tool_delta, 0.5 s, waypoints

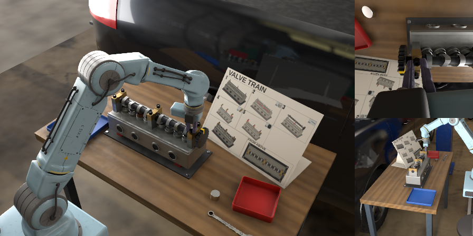R 53 836 940, 0 100 0, -92 0 39, 12. Base. Camera 1030, 0 64 77, 100 0 0

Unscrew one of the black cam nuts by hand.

R495503500500500367488 B500500500
